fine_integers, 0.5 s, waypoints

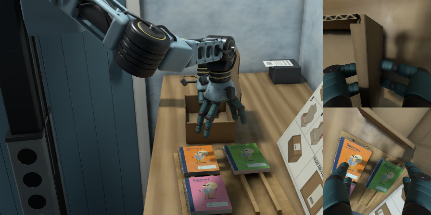R 463 -210 110, 3 -3 -100, 92 40 2, 112, tips 18 -66 131, 19 66 131, -19 66 131, -19 -66 131. L 491 100 7, -5 -24 -97, 17 96 -24, 5, tips 19 11 107, 19 -10 107, -19 -10 107, -19 11 107. Base. Camera 189 -1175 610, 10 91 -40, 99 -13 -5
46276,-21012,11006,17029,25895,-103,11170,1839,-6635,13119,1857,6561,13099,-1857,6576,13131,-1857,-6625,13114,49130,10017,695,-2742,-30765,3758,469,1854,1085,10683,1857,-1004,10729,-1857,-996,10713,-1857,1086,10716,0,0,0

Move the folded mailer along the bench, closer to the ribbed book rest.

50572,-27434,11335,22072,22261,-10,11170,1877,-6634,13121,1857,6602,13083,-1857,6664,13119,-1857,-6572,13086,49268,9885,712,-2858,-30815,3787,0,1854,728,10450,1857,-225,10146,-1857,-350,10247,-1857,304,10172,1,0,1
